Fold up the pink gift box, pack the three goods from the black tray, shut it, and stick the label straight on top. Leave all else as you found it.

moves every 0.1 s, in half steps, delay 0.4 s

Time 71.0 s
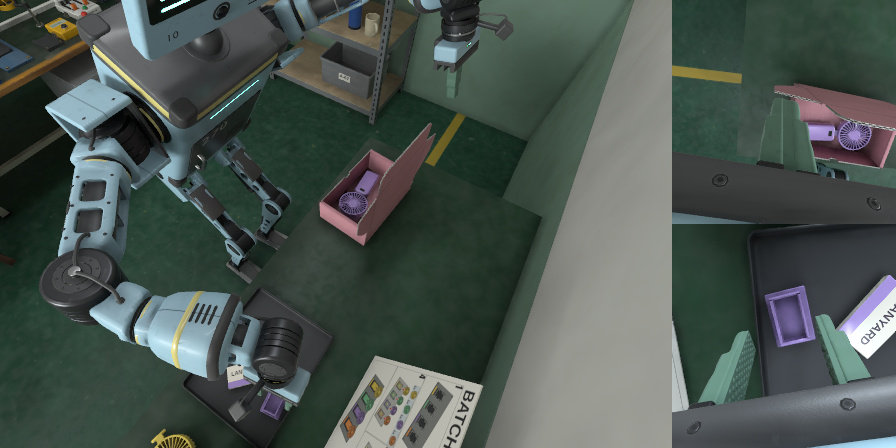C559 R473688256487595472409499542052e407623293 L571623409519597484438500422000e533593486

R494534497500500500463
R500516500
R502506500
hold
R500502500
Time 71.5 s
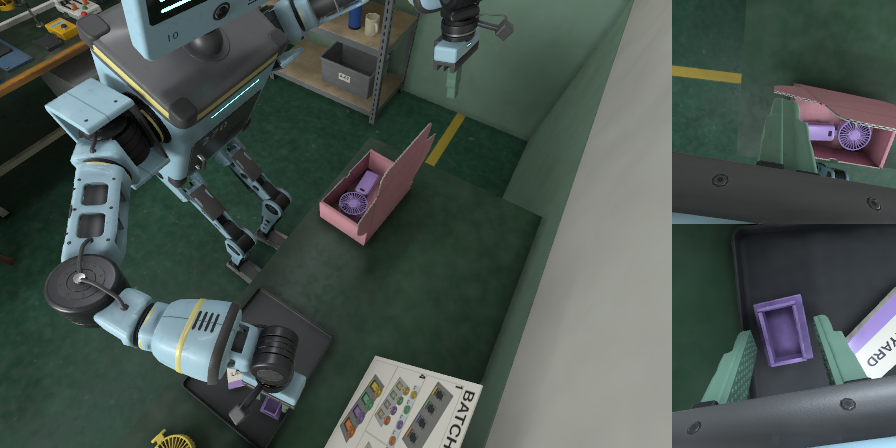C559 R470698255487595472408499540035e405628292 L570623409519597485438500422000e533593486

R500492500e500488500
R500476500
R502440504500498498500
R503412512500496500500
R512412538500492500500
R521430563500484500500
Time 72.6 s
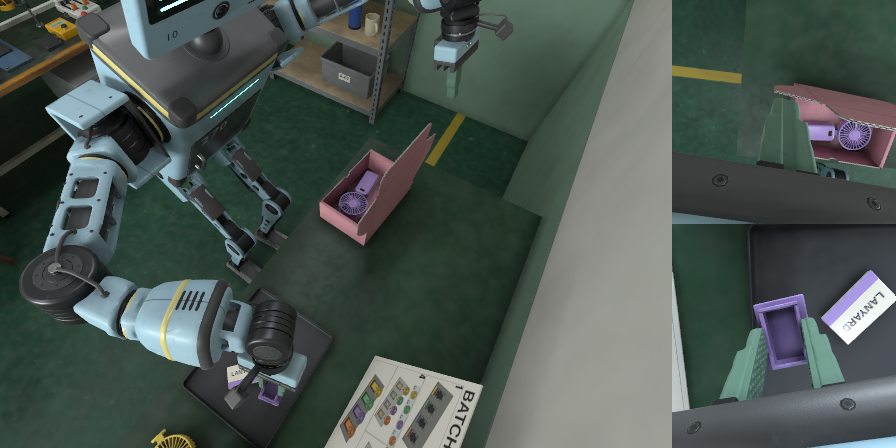C559 R474677267491595470404500529030e403618292 L571623409519597484438500422000e533593486

R534502609502472500500e537494510
R534500607502472500500e545494513
R534500607500472500500e552490518
R536500609500472500500
R536500609502472500500
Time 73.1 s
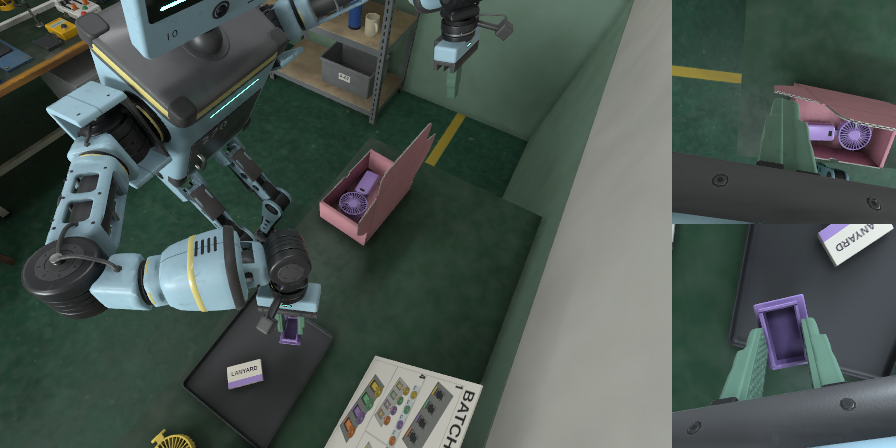C559 R483675293498595468400500507030e410615294 L571623409519597485438500422000e533593486

R536502611502472500500
R536500607500472500500
R538500605500472500500
R544500604500472500500
R551502600500472500500e572494555
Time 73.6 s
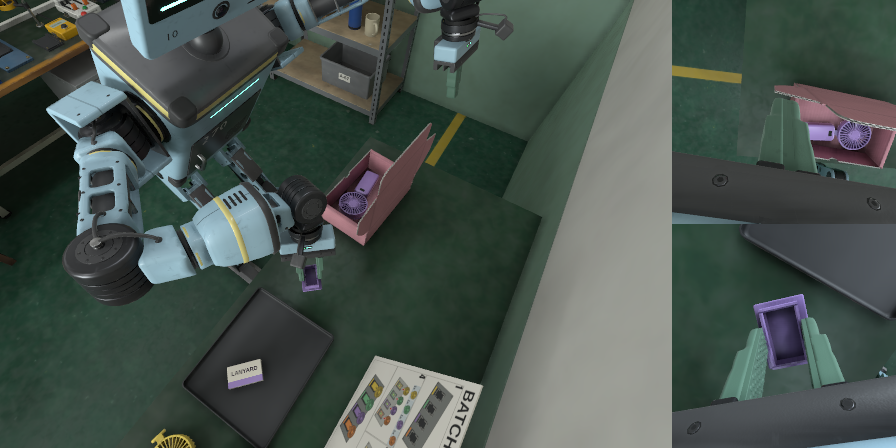C559 R492675322506595469402500481030e425613300 L571623409519597485438500422000e533593486

R557502597500472500500
R564502594502472500500
R568502592502472500500
R570502591500472498500
R572502593500472498500
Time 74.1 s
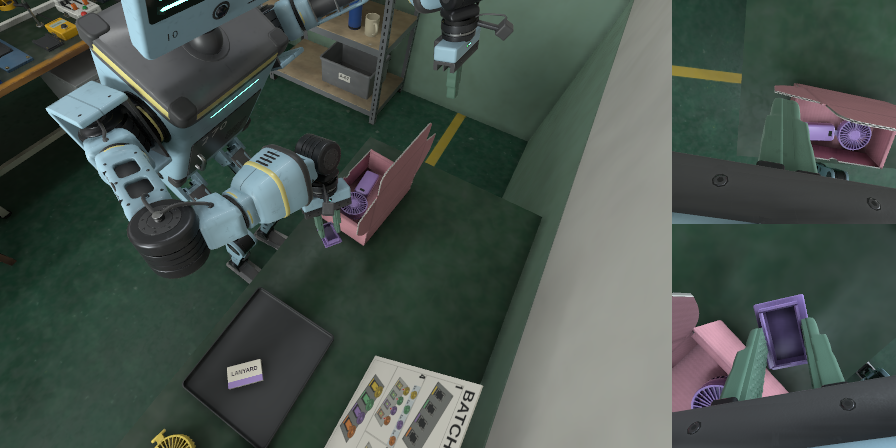C559 R506675353514595472411499454030e444613314 L571623409519597485438500422000e533593486

R572502591500472498500
R572502591500472498500
R572502589500472498500
R567502584500472498500
R542500553500482498500
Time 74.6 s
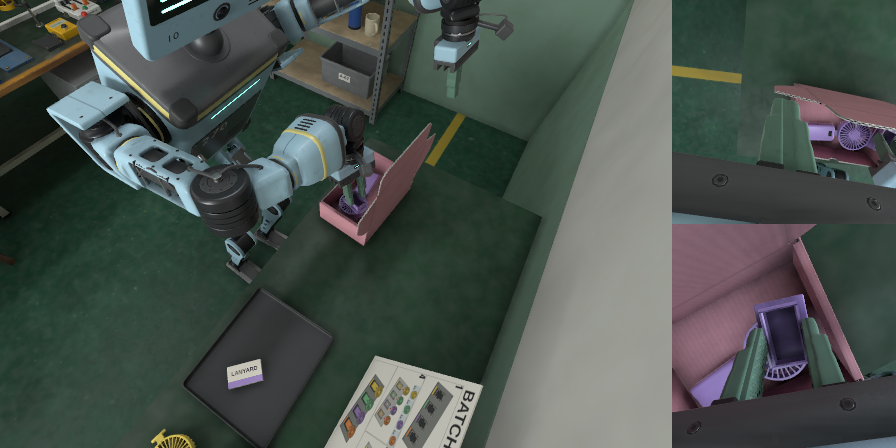C559 R522675376519595476424499435030e461615334 L571623409519597485438500422000e533593486

R516500518
hold
hold
hold
hold
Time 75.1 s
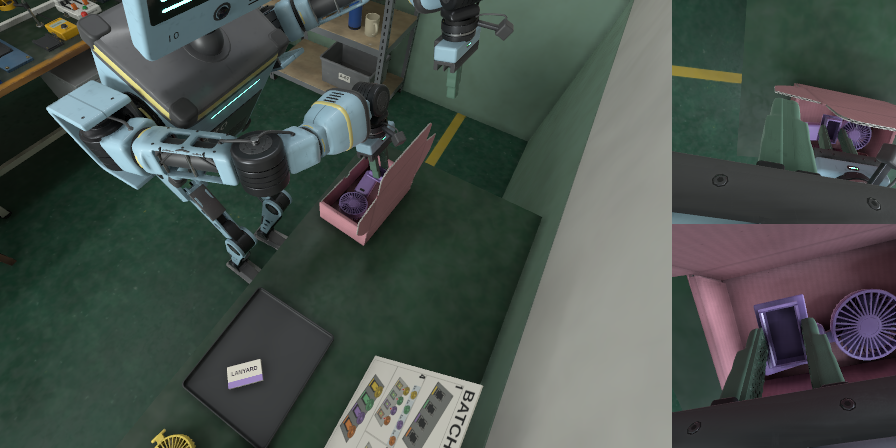C559 R537676395524595481439499420030e468618352 L571623409519597484438500422000e533593486

R517534490
R533570480
R532592482e506568515
R520588486e505568511
R509568495
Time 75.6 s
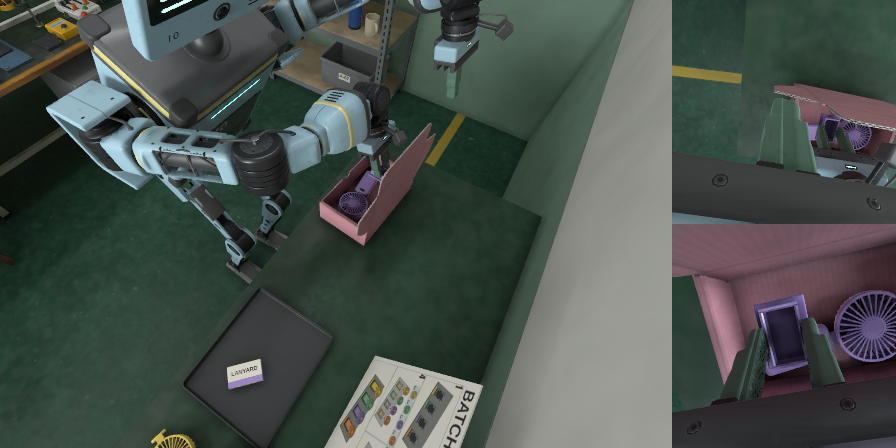C559 R538676394525595481440500420030e468619352 L571623409519597484438500422000e533593486

R502542498
R500518500
R500510500500502500515
R500502500500502500514
R500500500
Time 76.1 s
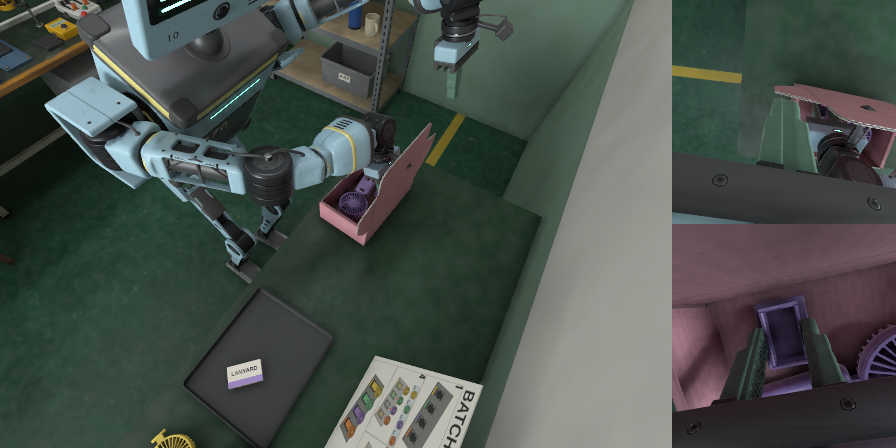C559 R543697391525595481440499420030e469633355 L571623409519597485438500422000e533593486

R500490500
R498476502
R489444507
R479418512
R467416504
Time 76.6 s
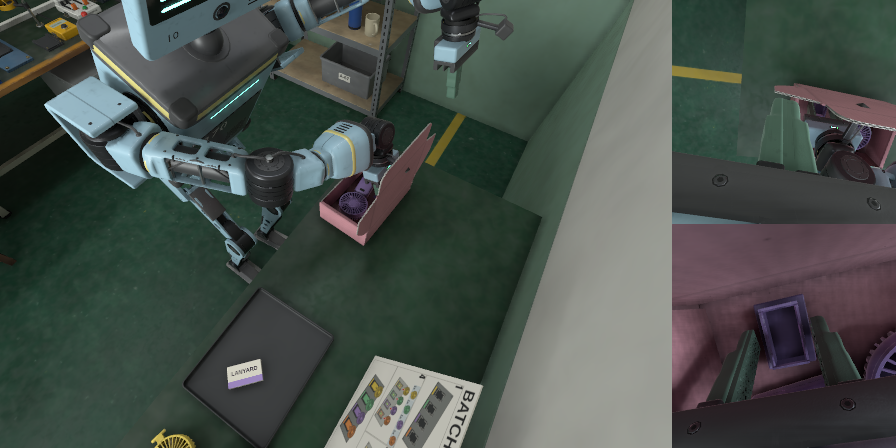C559 R543699391524595480439499421044e469633355 L571623409519597484438500422000e533593486

R459430487500504500500 L494500495
R450452462500508500500 L472502465500498500500
R442472443500510502500 L444504429e496482451
R436490426500514502500 L428506411502498500500e491480437
R433498416500514500540 L427506415e490482432
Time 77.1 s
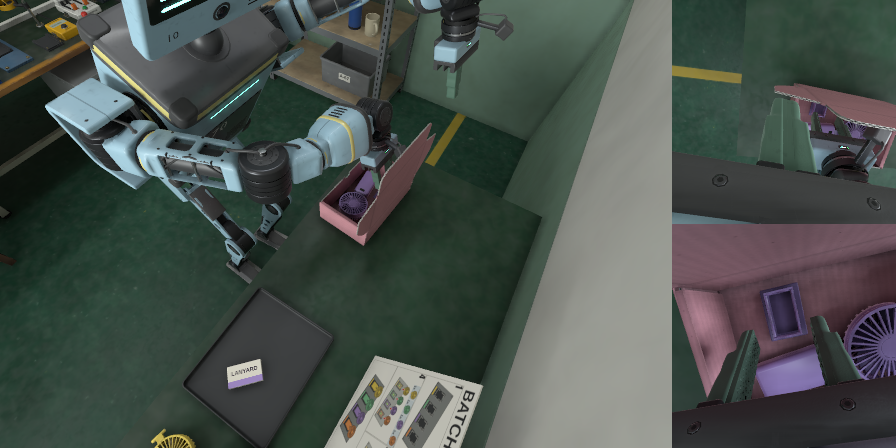C559 R538682392525595480439500421044e467622349 L570623409519597484438500422000e533593486

R431502414498514500540 L442516431500498500500e492494445
R431500416498514500540 L459524451e496500463
R431502416498516500538 L479530475
R433500414500516500500 L493526495
R435502414500514500500 L487520511
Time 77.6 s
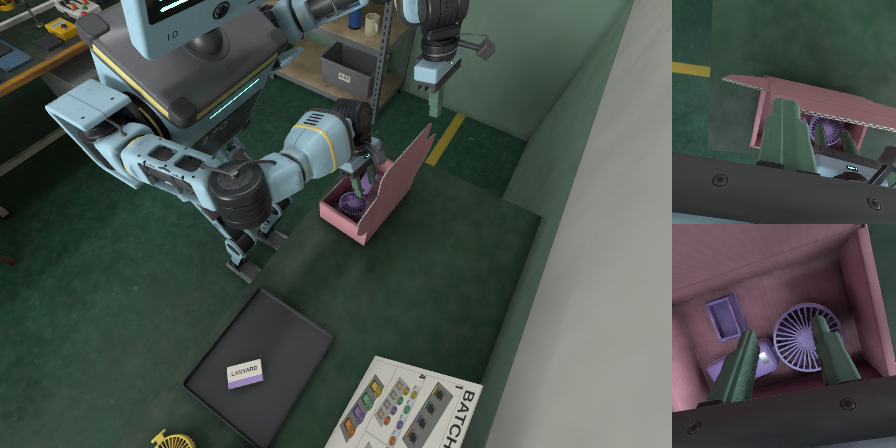C559 R520676372523595477430500429058e456618327 L554625389519597486439500420000e532589471

R436502412498514500500 L475514521
R438502410498514502500 L473518523
R442500411498514502500 L478524520
R444500407500516500500 L471534525
R446502407500516500500 L464544530e505508531
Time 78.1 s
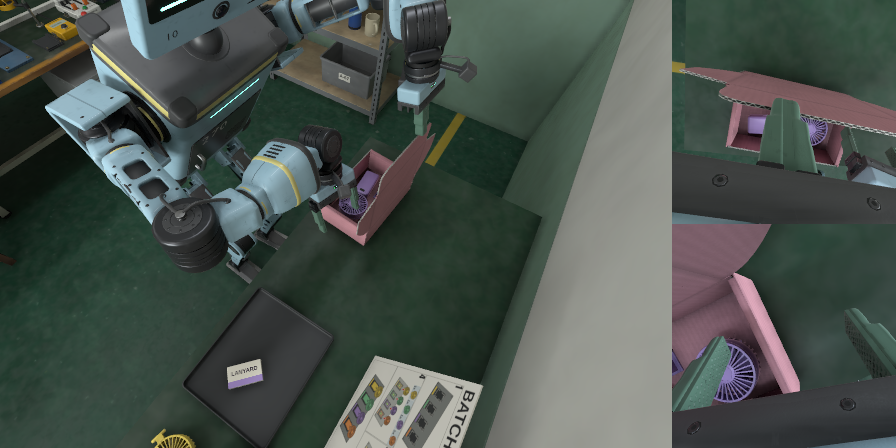C559 R504676351521594474422500438096e438618308 L549630387520597485440500420000e532591472

R448502405498514500500 L464560530e507514529
R450502406498514500500 L471570525e509520523
R450500406498514500500 L480568516e510522515
R446500407498514502500 L489554511502500502500
R446500407498514500500 L493506505
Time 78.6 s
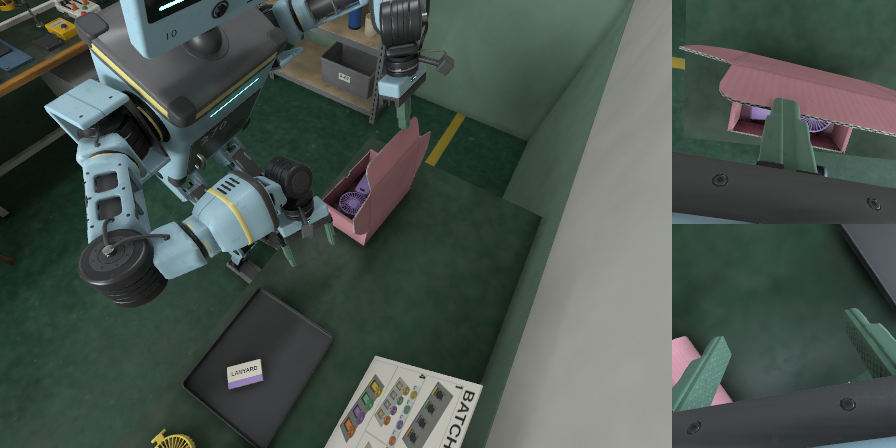C559 R488676327518594470414500449096e415619295 L540633394521597484440500420000e533592479

R448502407498514500500 L498460502
R446504407498514500500e424502495 L500460502
R448510409498514500500e432504500 L500486502
R452520412498514500500e439510501
R453532416500514500500
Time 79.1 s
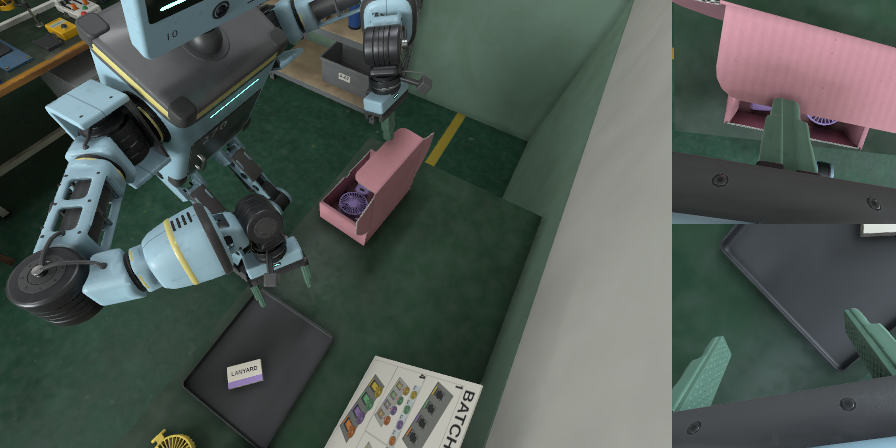C559 R474676301514593467408500461096e393621291 L536642397519597485440500420000e534593481

R453546420500514500500
R458548427498512500500
R475532455
R492512483
hold
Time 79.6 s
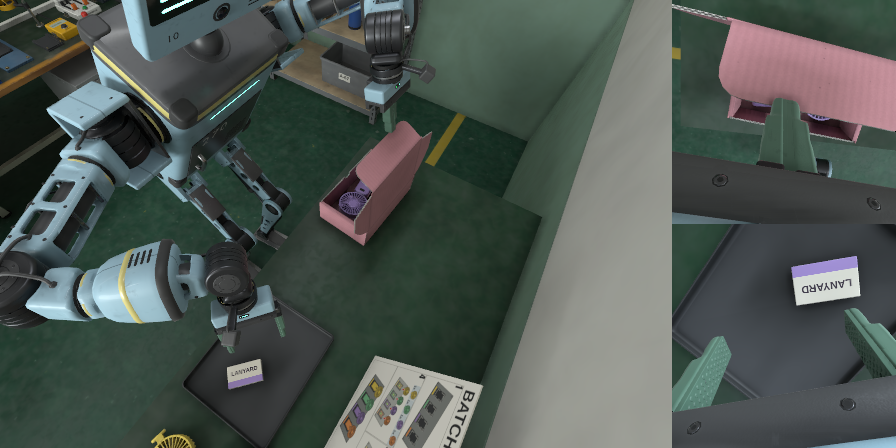C559 R460682278509593465404499473096e377624291 L536639397519597485440500420000e533593481

hold
R494522497 L520482537e498496536
R489542491 L538464573e494496572
R489550493 L547464582498494504500e493504578
R494544497 L545478566497490510500e495512560
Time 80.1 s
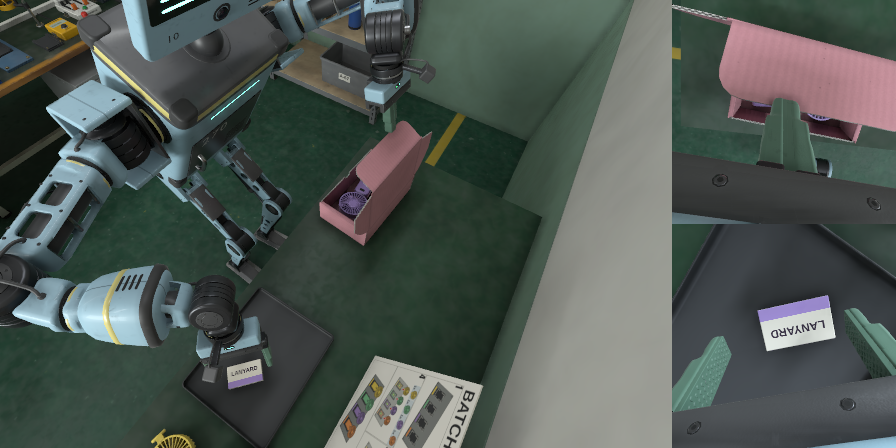C559 R456688269508593463403499476096e375626291 L536639397519597485440500420000e533593481

R498536498 L545492543494484515500
R500528498500500498460 L545508527494478521540
R500516500500500498460 L544518521493474525540
R500506500500500500467 L544516519491472525540
L542516517491472523540
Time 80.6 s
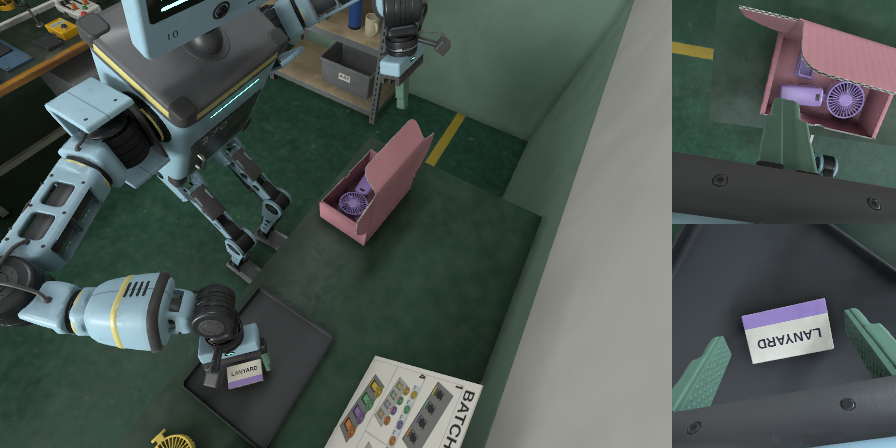C559 R454698268508593463403499476096e374628291 L546632413515598484444496417000e532595498

R500498500 L543518515491472525536
R500490500 L545518515491472525500
R500474500 L544516517489472525500
R502440504500498500500 L544516517489472525500
R505414513 L544516517491474525500
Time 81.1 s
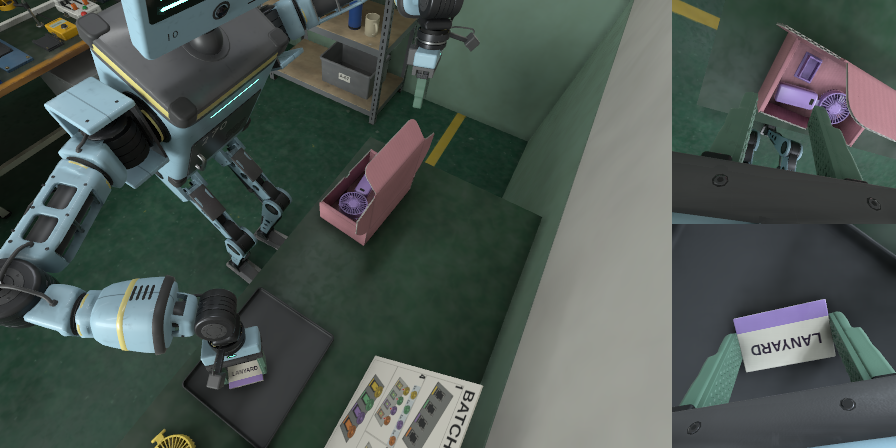C559 R454701268508593463403499476072e374629291 L558636419498598478468479408058e534602501

R518414532500494500500 L541518513493474525500
R532432552500490500500 L537518508493474525500e505510491
R544452573500488502500e541480495 L532522502495474526500
R550468586500486502500 L527522493497476526500
R556482593500484500500 L518526484501476528500
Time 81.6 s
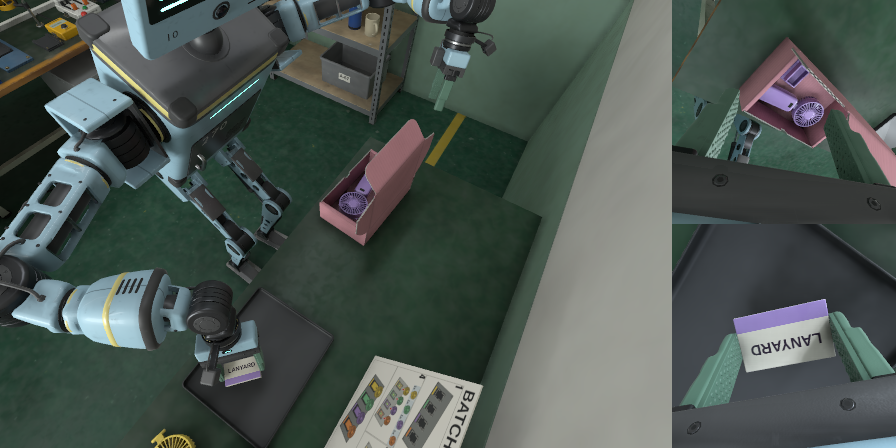C559 R454687270509593463403500475072e373625292 L569640423481593467499466406072e535608502

R556496595500484500500e567486496 L513530477505478531500
R557498597500482500500 L509528473505478531500
R557498597502482500500 L507530473505478531500
R557498597502482500500 L505526472505478531500
R556502595500484500500 L505530470505480531500
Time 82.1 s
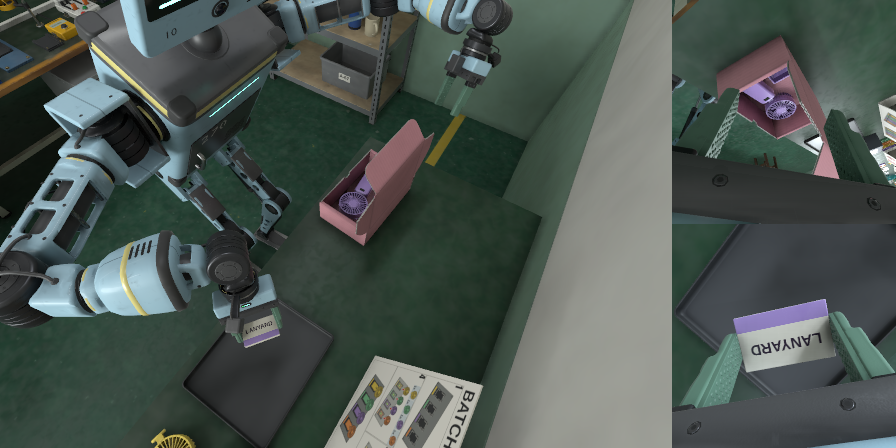C559 R467677291513593465407499463072e387621290 L576647422467585459529468410072e538611494

R556502595500484500500 L507530471505480531500
R557500597500484500500e592488527 L507530471505478531500
R559500597500482500500 L507530471505478531500
R559500595500482500500 L507526473503480529500
R560502593502484500500 L504518482502488518500
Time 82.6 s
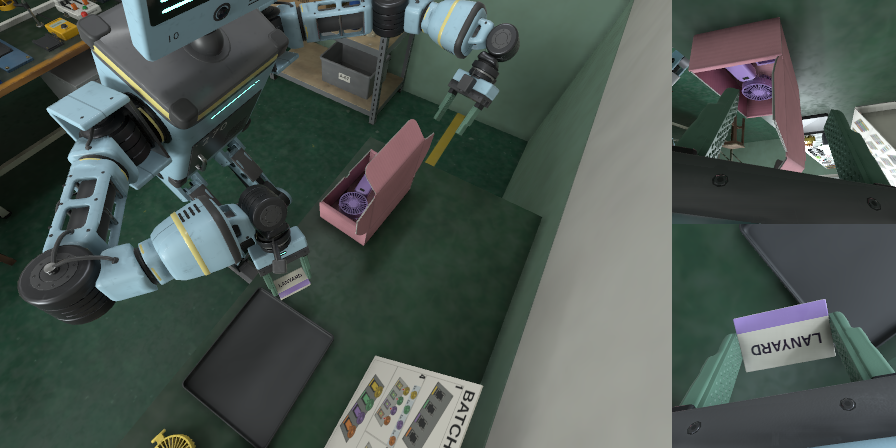C559 R484677320519593467415499447072e410620294 L579655414451574454556486418072e540618480

R562500592502484498500
R564502590500482498500
R568502588500482498500 L500500502500500500500
R573502587500482500500
R575504585500482500500e572496575
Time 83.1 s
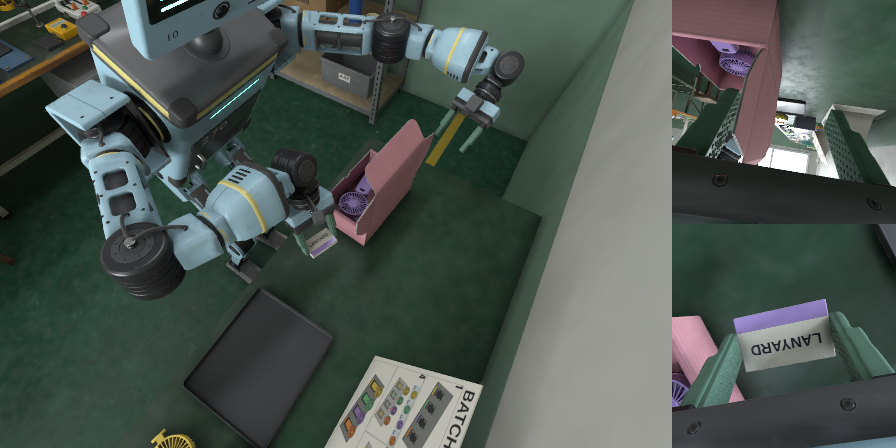C559 R499677344523593471423499436072e435619305 L580660408444564448568500427072e540625466

R575504585500484498500e564498576
R569502580500484498500
R545502549
R516502516
hold
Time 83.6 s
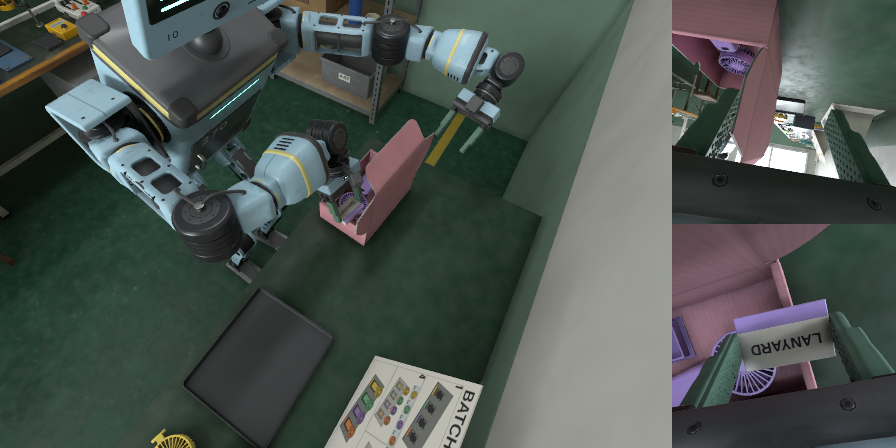C559 R518678367527593475434499425072e455619324 L580660408444564448568500427072e540625466

hold
hold
hold
R514524487
R527546477
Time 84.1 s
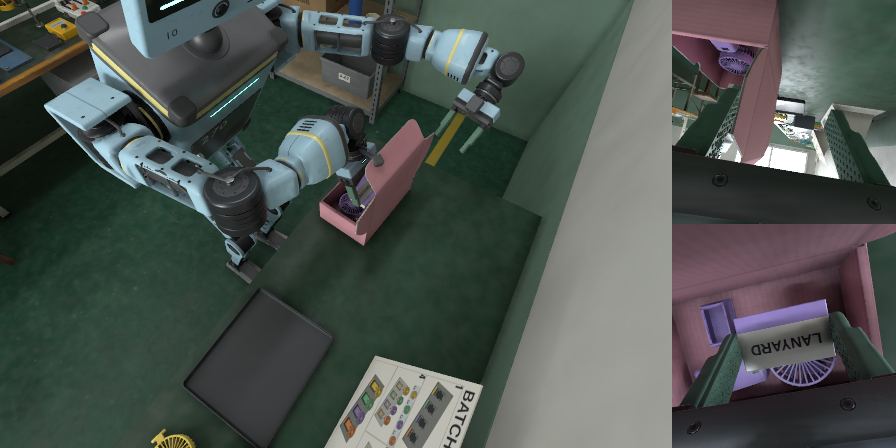C559 R525678376529593477439500421072e459620330 L580660408444564448568500427072e540624466

R529550475
R522540482
R513534489
R507534495
R504540498
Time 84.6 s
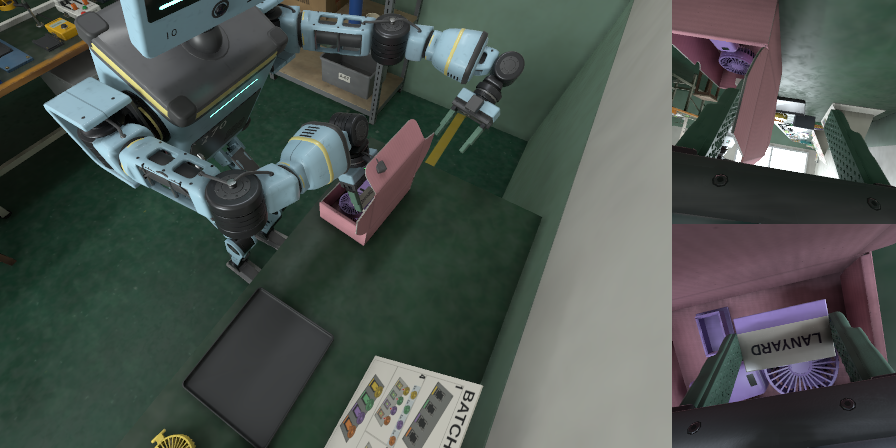C559 R529685372529593476438499421072e459624331 L580660408444564448568500427072e540624466

R500550500
R498546502
R500532500
R500516500
R500508500500500500515
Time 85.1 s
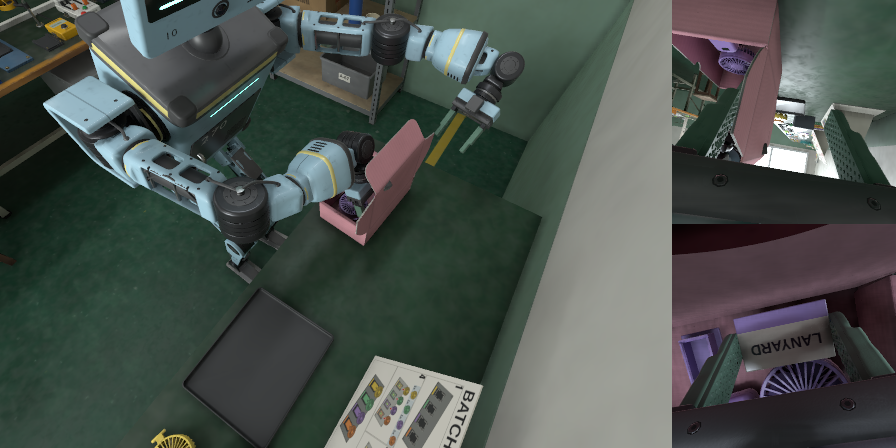C559 R531694371529593476439499421072e460630332 L580660408444564448568500427072e540624466

hold
hold
hold
R500498500
R500490500
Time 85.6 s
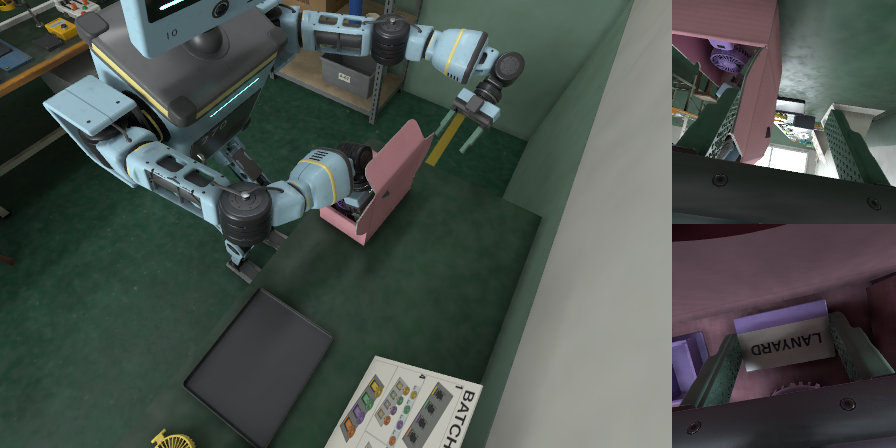C559 R531701371529593476439499421085e460633332 L580660408444564448568500427072e540624466

R498476502
R487444511
R473416521
R463408522502502500500
R462416516506504499500
R459436503514510498500
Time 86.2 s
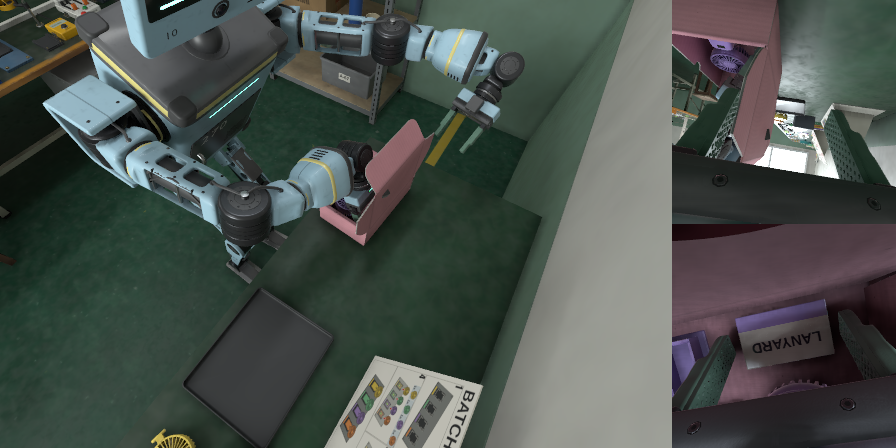C559 R531697371529593476439499421087e460629331 L580660408444564448568500427072e540624466

R455458491523514497500
R454472483527518493500
R452480478529522493485
R453484474531522493500
R457484473531522493500
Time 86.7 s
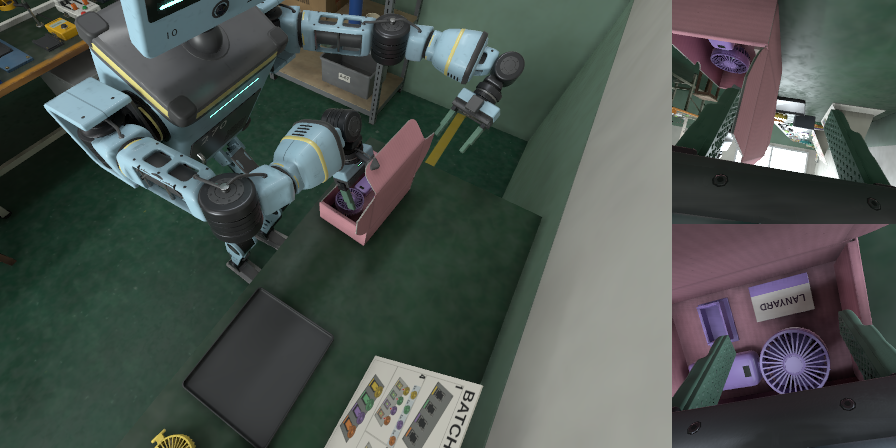C559 R520675374530594484434509425087e454620323 L580660408444564448568500427072e540624466

R461484467530522497500
R468486464530522499500
R475488457532522502500
R481488452532522504500
R486488446532522506500
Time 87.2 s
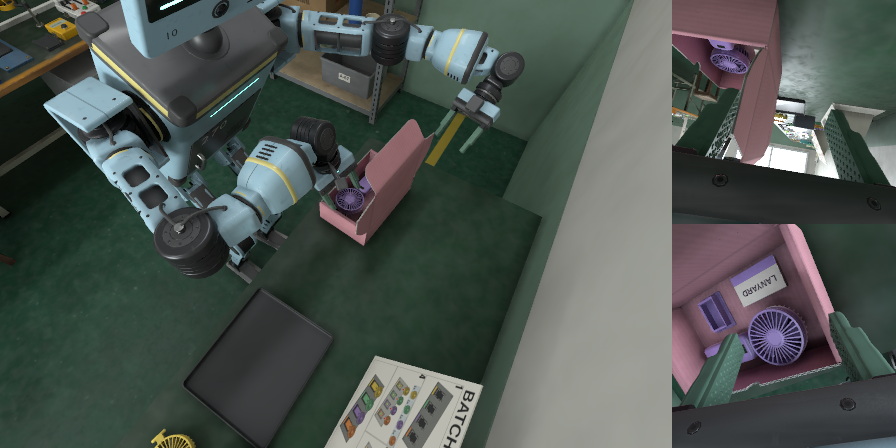C559 R509671368535594501423530443072e438624307 L580660408444564448568500427072e540624466

R490488445530522505500
R490488445530522505500
R490488445531522508500
R490488445531522508500
R490488445530522505500
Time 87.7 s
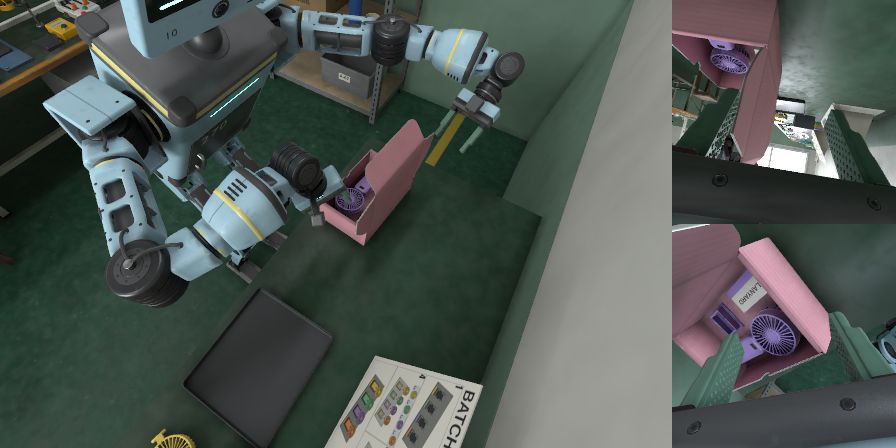C559 R503667355535591521413540471072e421629297 L580660408444564448568500427072e540624466

R492486445530522505500
R498488449531522508500
R513490459531520510500
R528494471529520511500
R544494485528518515500e533500508
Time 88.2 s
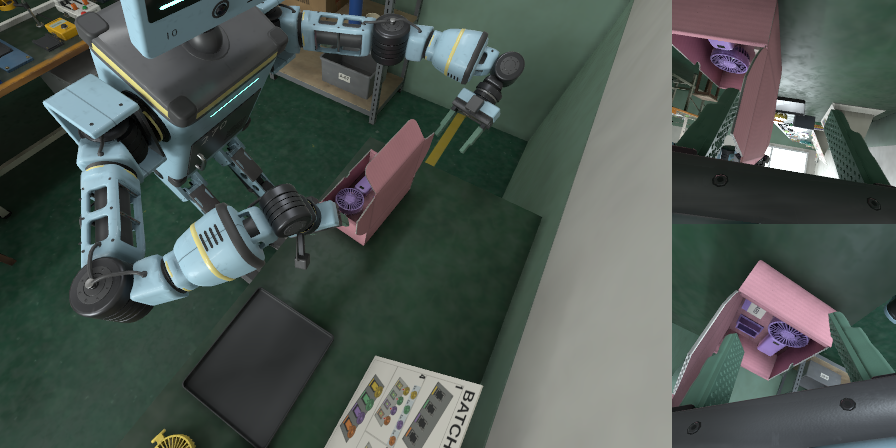C559 R500664340536585539408539501072e408633293 L580660408444564448568500427072e540624466

R553496494528518517500
R557496496528518517500
R559496497530518518500
R559498497530518518500
R555496496526516515500
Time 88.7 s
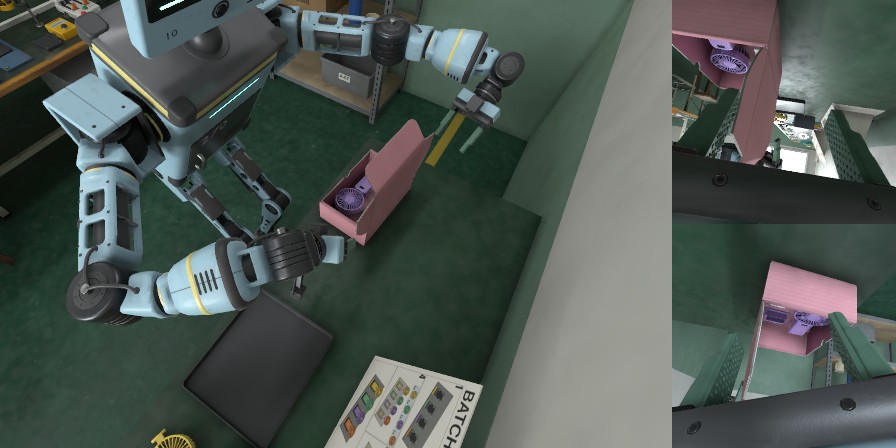C559 R507662332536576555407524528072e413635295 L580660408444564448568500427072e540625466

R534498498517510508500
R512500499506504503500
R500500500
hold
R494502501496500500500
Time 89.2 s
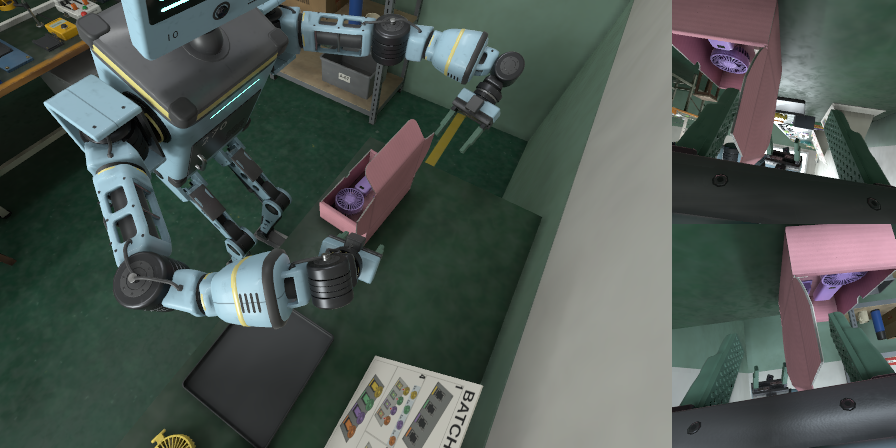C559 R522661331534564569411499545072e427637301 L580660408444564448568500427072e540625466

R459512507487504507500
R424520517476508513500
R414524530470510517500
R427526544468508518500
R451528563467506520500
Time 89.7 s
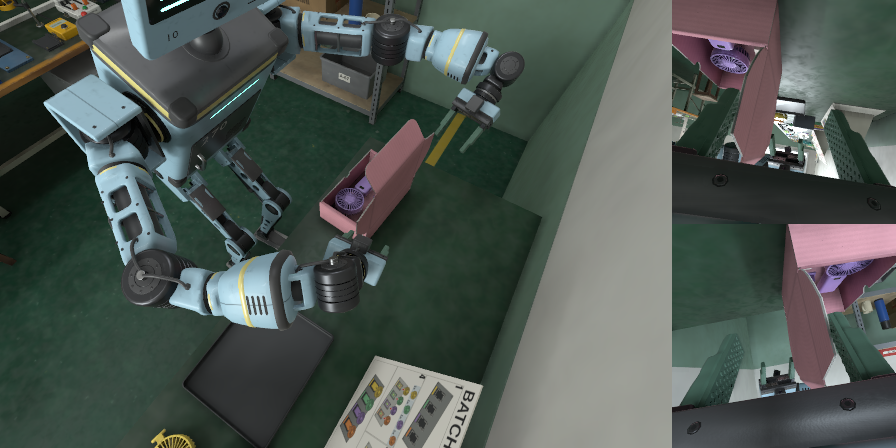C559 R521662332534566567411499546072e424636299 L580660408444564448568500427072e540625466

R473528577467504520500
R490526589469502521500e567464526
R501526595469502521484
R513524594472504519500
R524522591474502517500
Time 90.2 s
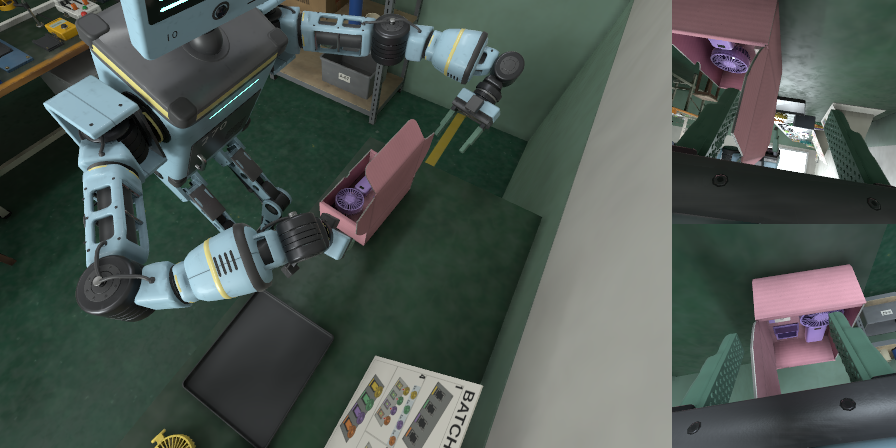C559 R503668343526586543415500553072e418630296 L580660408444564448568500427072e540625466

R536518589476502517500
R546518586476502515500
R555518583478500514500
R559520579483498510500
R560532577487500507500
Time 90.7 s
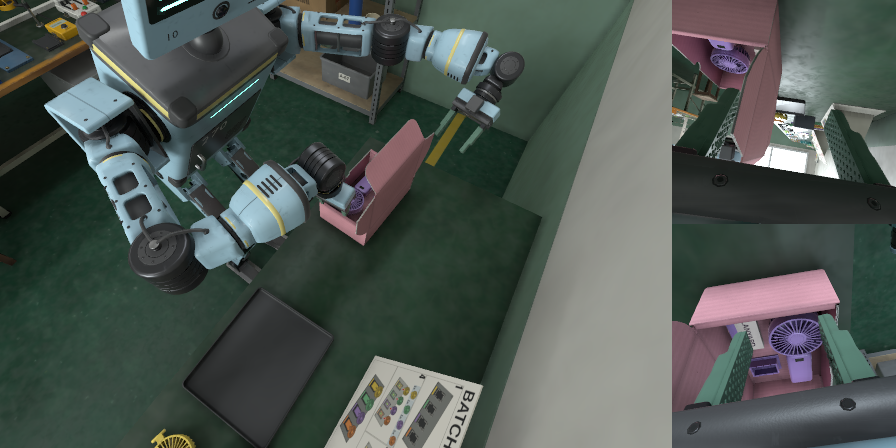C559 R506674368511598518416499555056e444623312 L580660408444564448568500427072e540625466

R556542571491500505500
R535532544
R514512516
R502502498500500498500
hold
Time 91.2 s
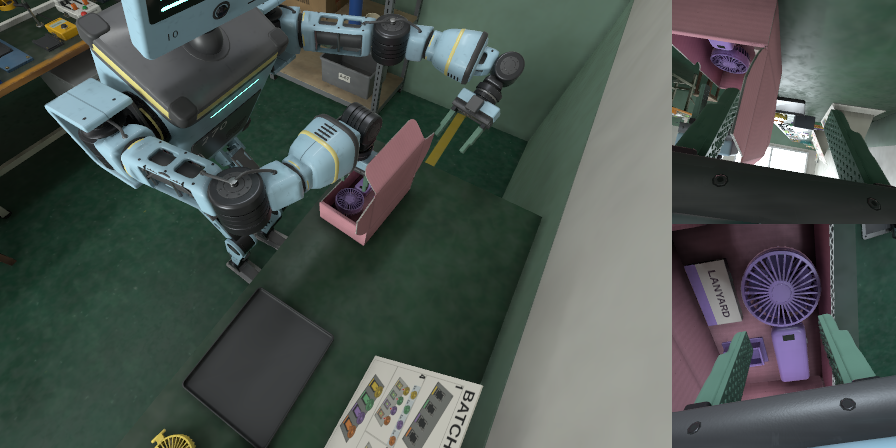C559 R521681390500600501417499555056e464623341 L580660408444564448568500427072e540625466

R500502500
R502526500500504498500
R504552500498508498500
R504560500498506498500
R502550500498504498500e502518504
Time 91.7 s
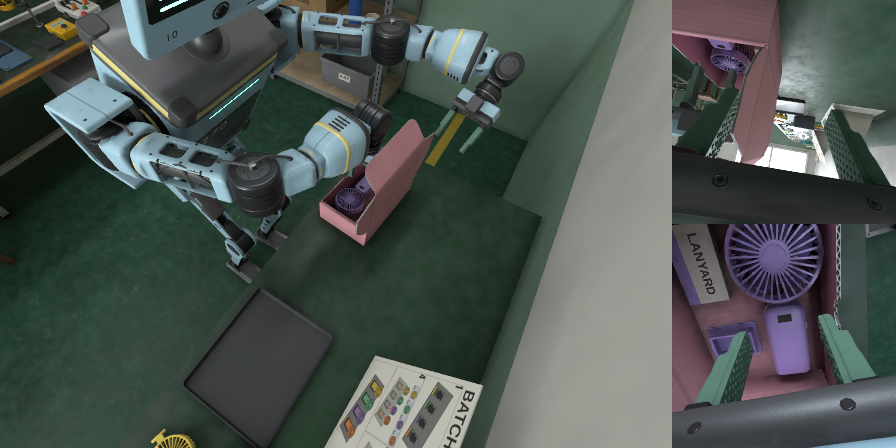C559 R524684394499600500417499555056e466624343 L580660408444564448568500427072e540625466

R500536500
R500520500
R500510500
hold
hold
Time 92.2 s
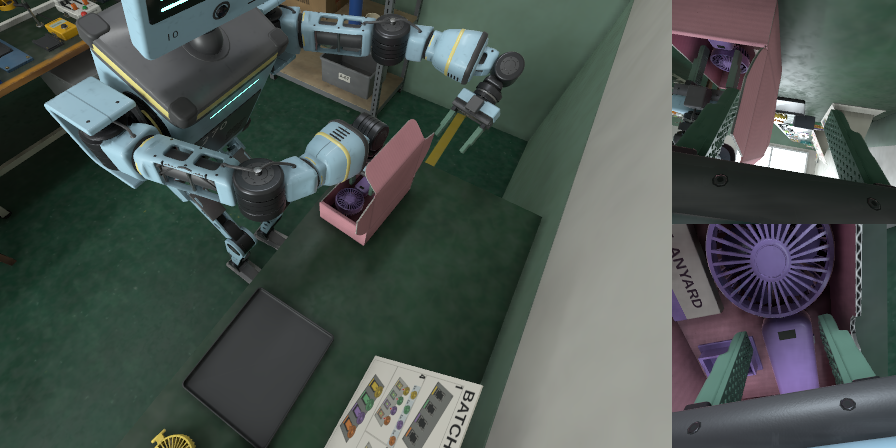C559 R524696394501600499419502559056e466630345 L580660408444564448568500427072e540625466

R500500500500500500478
hold
hold
R500502500
hold
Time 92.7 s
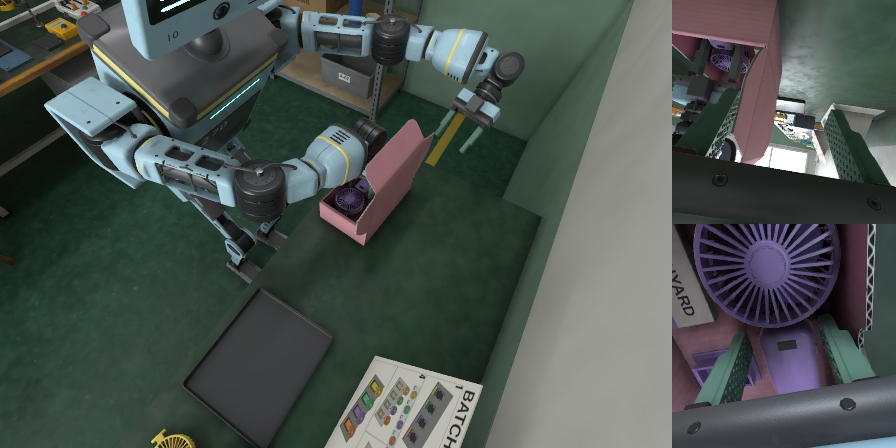C559 R524698394501600499419502559055e466631345 L580660408444564448568500427072e540625466

R502500498500492500500
R504498496498482498500
R504500496498484498500
R502502498500492500514
R500500500500498500510
R500498500500500500500
